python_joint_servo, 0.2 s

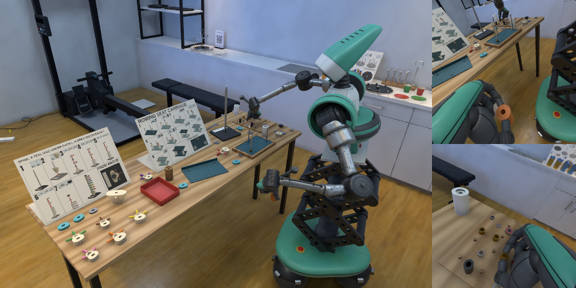R joints 93 37 -115 67 -125 75 -31, 640 -369 32, 35 -3 -94, -11 -99 -1, 4, tips 18 33 106, 18 59 108, 6 45 63, -10 42 56, -22 41 51. L joints -34 28 53 118 92 -99 -54, 208 400 77, -24 -25 -94, -71 71 0, 12, tips 17 -28 107, 18 -64 108, 6 -45 63, -10 -43 56, -22 -42 51. Torso joints 212. Base. Camera -54 1468 940, 40 -77 -49, -89 -46 1
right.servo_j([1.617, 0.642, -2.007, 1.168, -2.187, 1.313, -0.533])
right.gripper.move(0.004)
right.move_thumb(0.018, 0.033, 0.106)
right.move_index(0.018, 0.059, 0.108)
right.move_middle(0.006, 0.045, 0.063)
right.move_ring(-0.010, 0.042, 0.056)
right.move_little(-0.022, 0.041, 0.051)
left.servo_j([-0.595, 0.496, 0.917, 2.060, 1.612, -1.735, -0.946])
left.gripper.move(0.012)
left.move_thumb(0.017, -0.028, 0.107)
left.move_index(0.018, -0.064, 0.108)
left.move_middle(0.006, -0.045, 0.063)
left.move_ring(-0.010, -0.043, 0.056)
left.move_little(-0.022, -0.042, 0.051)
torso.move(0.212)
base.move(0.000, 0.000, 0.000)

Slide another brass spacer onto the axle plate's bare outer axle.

right.servo_j([1.676, 0.664, -1.982, 1.310, -2.148, 1.487, -0.417])
right.gripper.move(0.000)
right.move_thumb(0.018, 0.038, 0.104)
right.move_index(0.019, 0.052, 0.105)
right.move_little(-0.021, 0.041, 0.051)
left.gripper.move(0.000)
left.move_thumb(0.016, -0.034, 0.104)
left.move_index(0.020, -0.054, 0.103)
left.move_middle(0.006, -0.045, 0.062)
left.move_ring(-0.011, -0.042, 0.056)
left.move_little(-0.022, -0.042, 0.050)
